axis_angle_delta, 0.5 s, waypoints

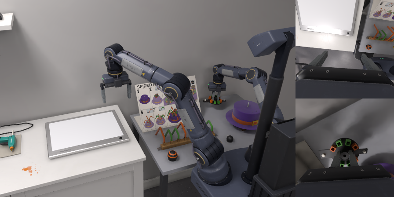R 657 -263 84, 0 0 -100, -33 -94 0, 25. L 380 520 402, 0 0 -100, 0 -100 0, 110. Base. Camera -728 816 1048, 80 -33 -50, -38 -93 0

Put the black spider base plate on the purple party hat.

right position: -11.2 -3.6 10.4; rotation: 0.01 0.01 -1.00 33.2; gripper: 0.0
left position: 0.0 0.1 0.0; rotation: 0.42 -0.91 -0.05 0.1
base: 0.0 0.0 0.0
